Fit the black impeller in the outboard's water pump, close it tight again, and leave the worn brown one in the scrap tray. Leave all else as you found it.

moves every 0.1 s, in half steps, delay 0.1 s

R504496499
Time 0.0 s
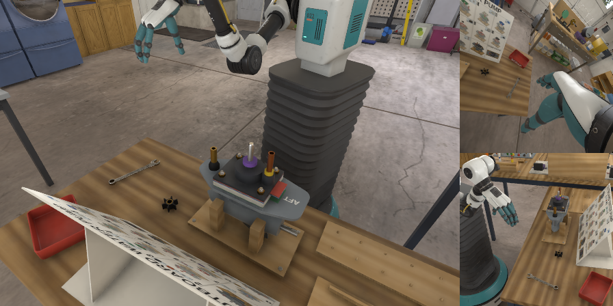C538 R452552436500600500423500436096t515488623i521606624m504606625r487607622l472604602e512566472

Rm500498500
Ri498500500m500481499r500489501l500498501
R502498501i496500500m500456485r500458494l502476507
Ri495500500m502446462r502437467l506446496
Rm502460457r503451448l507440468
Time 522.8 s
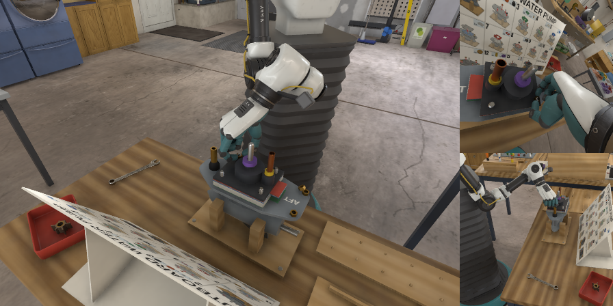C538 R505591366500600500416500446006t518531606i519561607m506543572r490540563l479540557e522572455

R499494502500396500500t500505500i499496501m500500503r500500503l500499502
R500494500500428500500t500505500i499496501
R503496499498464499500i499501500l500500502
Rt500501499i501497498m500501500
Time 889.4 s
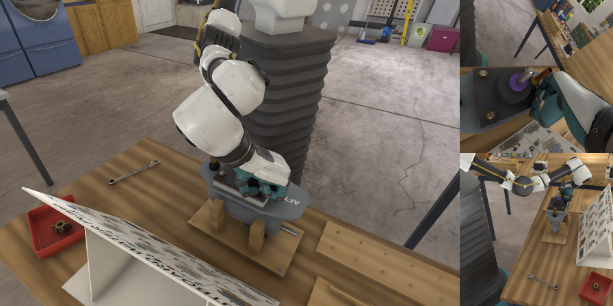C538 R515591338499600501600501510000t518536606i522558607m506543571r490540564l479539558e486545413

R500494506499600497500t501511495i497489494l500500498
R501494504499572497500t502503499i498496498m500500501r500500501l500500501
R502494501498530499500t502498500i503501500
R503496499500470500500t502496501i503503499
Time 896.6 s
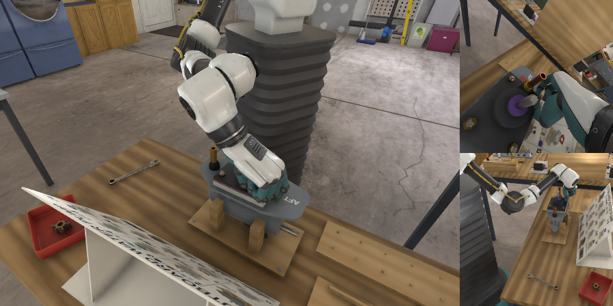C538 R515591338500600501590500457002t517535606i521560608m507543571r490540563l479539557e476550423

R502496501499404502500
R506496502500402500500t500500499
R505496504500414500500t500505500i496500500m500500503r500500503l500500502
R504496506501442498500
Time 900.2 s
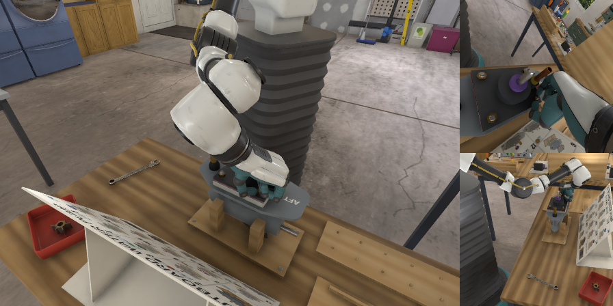C538 R515591338500600500597500523004t517533606i518562607m506543571r490540563l478539557e492541408

Rt500498500i500499500
R499498504500518500500t501504497i501495497m500500499r500501499l501500500
R497498501499550502500t501510493i502490493m500500497r500500497l501500497
R497498503499578502500t502515491i503486491
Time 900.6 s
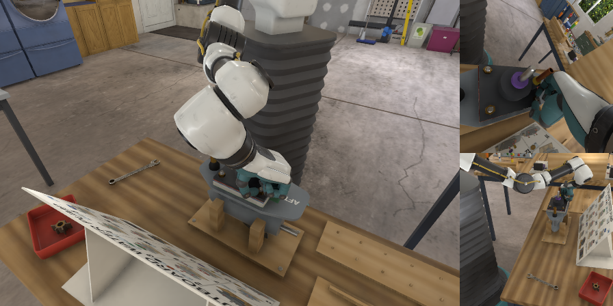C538 R515591338500600500595500530003t517534606i518559608m506544573r490540565l479539559e494540406

R497496503498596499500t502513492i503487492m500500497r500500497
R497496503498604499500t501513493i502487493l500500498
R499494504499582497500t500506497i501494497l500500499
R501496504498544499500t500499500i500501500m500500502r500500501l500500501
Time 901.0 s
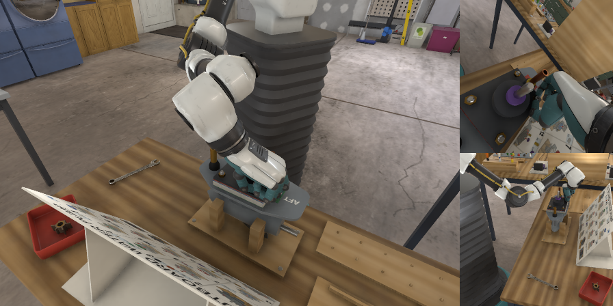C538 R515591338499600500594501467001t518535606i518559608m506544569r490540562l479539555e476550422

R501496503500488500500t501496501i500502499m500500502
R502498501499438502500t501496500i500503499
R504496501500408500500i500502500
R504496501500402500500
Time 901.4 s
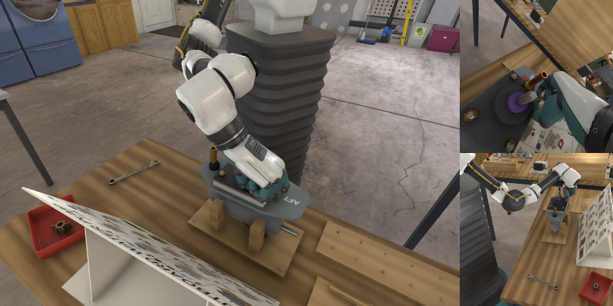C538 R514591338499600500598501479006t518532606i518562607m506544571r490540563l479539557e482548417

R505496504501408498500
R505494504500438500500
hold
Ri500501500m500500501r500500501l500500501
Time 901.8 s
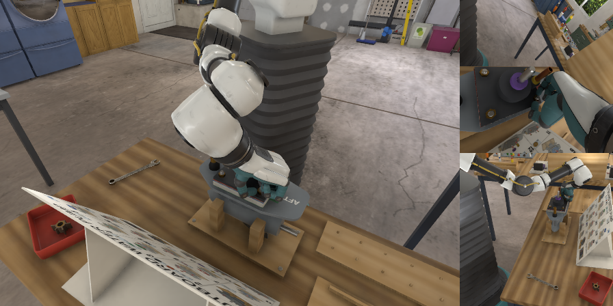C538 R515591338500600500595500530007t518531606i518563607m506544571r490540563l479539557e494540406

Rm500500502r500500502l500500502
Rm500500502
R501496503500498500500t499504501i500496501m500500502r500500502l500500502
R503496503500496500500
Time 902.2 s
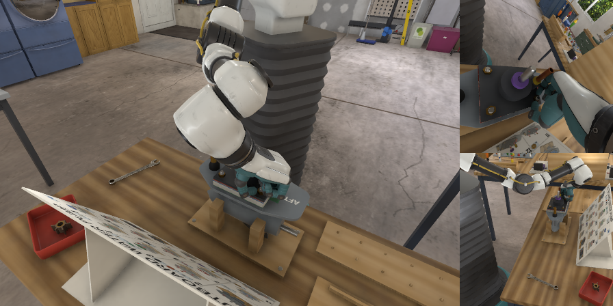C538 R515591338500600500595500530007t518532606i518563607m506544573r490540565l478539559e494539406

Ri500495500
R501498504500500500500t500498500i500499500
R499498504500520500500t501505496i501493496m500500499r500500499l501500499
R497498503500552500500t502514491i503486491m500500497r500500497l501500497
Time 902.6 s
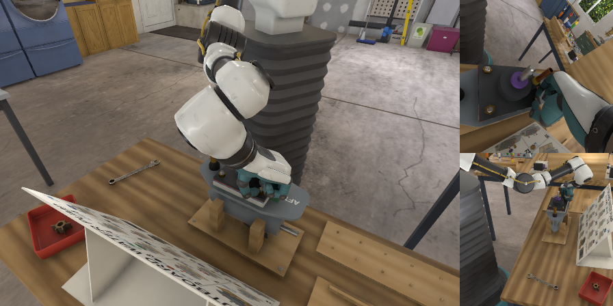C538 R515591338500600500595500532003t517533607i518560608m506544574r490540566l478539560e495539406

R497498503499580502500t503519489i504482488
R496496505498598499500m500500497r500500497l501500497
R498496506498604499500t501516491i503483490m500500498
R500496506499578497500t500507496i502493496m500500499r500500499l500501500
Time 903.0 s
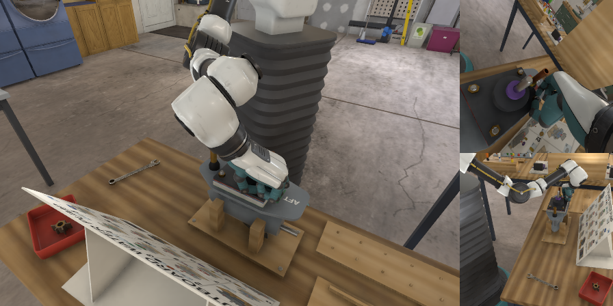C538 R515591338500600500598500481001t519535606i518559608m506544570r491540562l479539556e478549420

Rt499498500i500500499m500500502r500500502l500500501
R502498505500482500500t500496500i499503499m500500502
R503498503499434502500t500496501r500500501
R502496501499404502500t500497500
